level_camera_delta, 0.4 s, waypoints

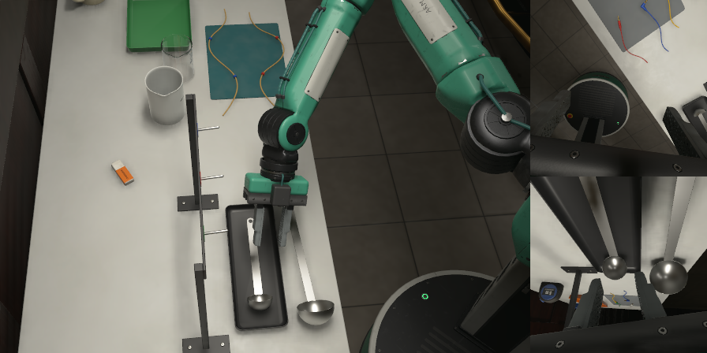R 58 1030 544, -8 73 -68, 98 20 10, 38. L 216 763 114, 0 100 0, -78 0 63, 110. Camera 1120, 4 83 55, 100 -5 0

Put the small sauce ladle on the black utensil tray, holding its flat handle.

R526472502500499501503 L500500500500500500500
